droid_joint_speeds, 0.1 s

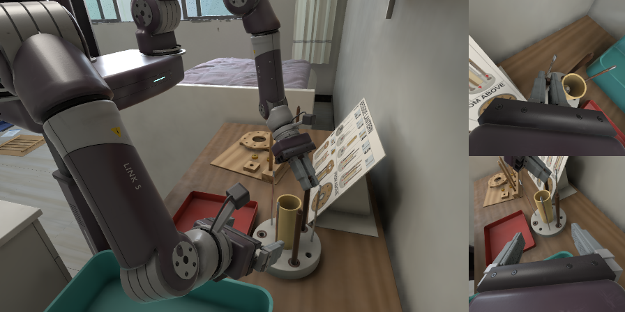R joints 13 58 57 31 -118 -67 -142, 508 -109 226, 5 82 -57, 100 -7 -1, 94. L joints 6 48 56 67 136 43 8, 542 132 197, 64 -41 -65, -54 -84 0, 12. Torso joints 909. Base. Camera 666 -402 598, -46 72 -52, 86 51 -4

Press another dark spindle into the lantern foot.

[0.00, 0.00, 0.00, 0.00, 0.00, 0.00, 0.00, 0.00, 0.00, -0.01, 0.01, 0.01, 0.02, 0.01, -0.02, 1.00, 0.000, 0.000, 0.000, 0.00]
